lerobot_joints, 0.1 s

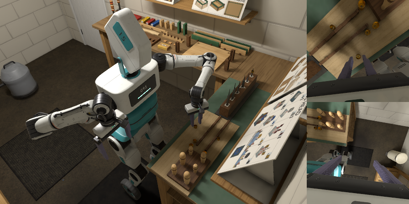R joints -4 118 43 115 133 -108 43, 290 -325 346, 0 0 -100, 1 -100 0, 128. L joints 78 50 -84 124 -98 92 44, 364 183 54, 0 0 -100, -50 -87 0, 38. Torso joints 383. Base. Camera 855 -606 1182, -52 48 -71, 75 65 -10
{"right_j1.pos": -4.4, "right_j2.pos": 117.5, "right_j3.pos": 43.1, "right_j4.pos": 115.1, "right_j5.pos": 132.9, "right_j6.pos": -107.5, "right_j7.pos": 43.5, "right_grip.pos": 100, "left_j1.pos": 78.4, "left_j2.pos": 49.8, "left_j3.pos": -84.1, "left_j4.pos": 124.1, "left_j5.pos": -97.9, "left_j6.pos": 91.7, "left_j7.pos": 43.8, "left_grip.pos": 30, "t1.pos": 383.2, "forward.pos": 0.0, "left.pos": 0.0, "turn_left.pos": 0.0}

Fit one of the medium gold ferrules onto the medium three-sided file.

{"right_j1.pos": -4.4, "right_j2.pos": 117.5, "right_j3.pos": 43.1, "right_j4.pos": 115.1, "right_j5.pos": 132.9, "right_j6.pos": -107.5, "right_j7.pos": 43.5, "right_grip.pos": 100, "left_j1.pos": 77.8, "left_j2.pos": 50.0, "left_j3.pos": -84.4, "left_j4.pos": 124.1, "left_j5.pos": -98.6, "left_j6.pos": 91.2, "left_j7.pos": 43.7, "left_grip.pos": 30, "t1.pos": 383.2, "forward.pos": -0.1, "left.pos": 0.0, "turn_left.pos": 0.0}
